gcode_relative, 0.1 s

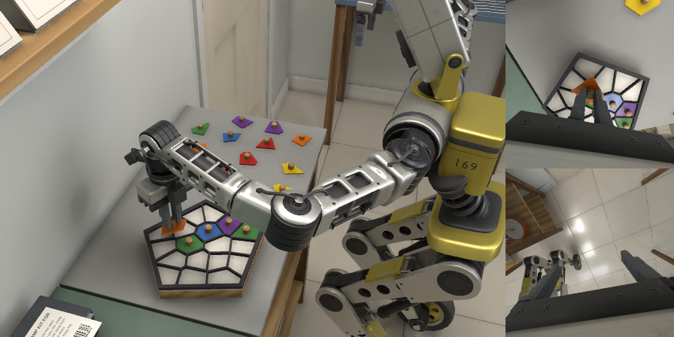R 320 -440 153, 0 0 -100, 0 -100 0, 110. L 459 455 92, -1 0 -100, -35 -94 1, 15. Base. Camera -47 1096 901, 34 -69 -64, -90 -44 0

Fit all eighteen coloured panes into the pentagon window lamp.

T2 G91 G1 X1.5 Y7.9 Z-6.7 A-0.3 B0.1 C4.4 S0.0
